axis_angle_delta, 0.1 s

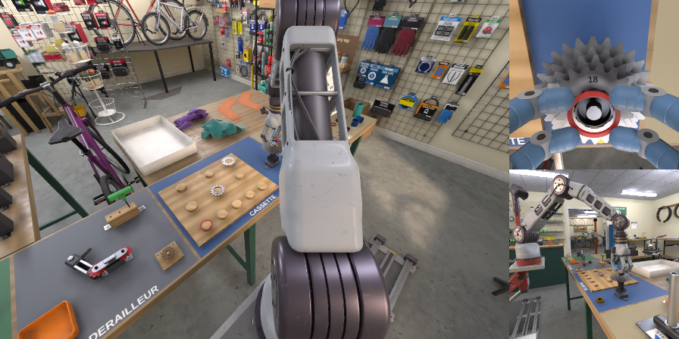R 696 -461 122, 0 0 -100, -1 -100 0, 25, tips 18 -22 130, 18 19 130, -18 20 130, -18 -20 131. Base. Camera 212 132 631, 54 -52 -67, -70 -72 0

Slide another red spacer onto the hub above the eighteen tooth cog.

position: 0.0 0.0 -0.2; gripper: 1.0; thumb: 0.0 0.1 -0.1; index: 0.0 -0.3 -0.1; middle: 0.0 -0.4 -0.1; ring: 0.0 0.5 -0.2
